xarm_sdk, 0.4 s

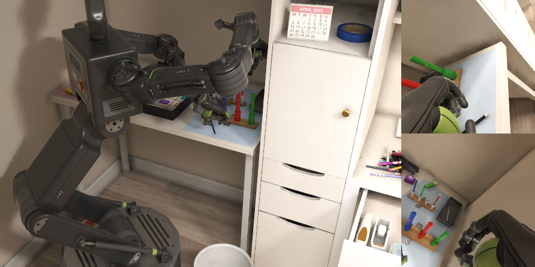R 499 -186 295, -1 0 -100, 85 53 -1, 6, tips 15 35 124, 24 57 125, 5 57 124, -10 43 56, -22 42 51. L 402 -111 40, 7 19 -98, -94 35 0, 11, tips 17 -29 107, 17 -65 108, 6 -43 75, -10 -40 66, -22 -39 59. Base. Camera -402 -1419 1006, 41 73 -55, 87 -49 0
right.set_servo_cartesian([498.8, -186.1, 294.9, -179.7, -0.3, 122.3])
right.set_gripper_position(57)
right.move_thumb(14.8, 35.2, 123.6)
right.move_index(23.9, 56.5, 125.1)
right.move_middle(5.2, 56.9, 124.3)
right.move_ring(-10.1, 43.2, 55.8)
right.move_little(-21.8, 41.6, 50.7)
left.set_servo_cartesian([401.6, -110.7, 40.5, -179.8, 11.6, -110.5])
left.set_gripper_position(93)
left.move_thumb(17.3, -28.8, 106.8)
left.move_index(17.4, -65.4, 108.2)
left.move_middle(5.9, -43.1, 74.6)
left.move_ring(-10.4, -39.8, 65.9)
left.move_little(-21.7, -38.7, 59.5)
base.move(0.0, 0.0, 0.0)

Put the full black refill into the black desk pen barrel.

right.set_servo_cartesian([498.7, -185.0, 294.8, -179.7, -0.4, 122.3])
right.set_gripper_position(0)
right.move_thumb(16.2, 45.0, 120.6)
right.move_index(22.5, 50.4, 123.0)
right.move_middle(5.2, 53.1, 122.5)
right.move_ring(-10.2, 43.4, 55.7)
right.move_little(-21.1, 41.6, 51.4)
left.set_servo_cartesian([401.5, -109.7, 36.4, -179.8, 11.6, -110.4])
left.set_gripper_position(87)
left.move_thumb(17.4, -29.6, 106.8)
left.move_index(17.2, -63.9, 108.1)
left.move_middle(5.8, -43.2, 74.8)
left.move_ring(-10.5, -40.0, 66.1)
left.move_little(-21.5, -38.6, 59.4)
base.move(0.1, 0.1, 0.0)
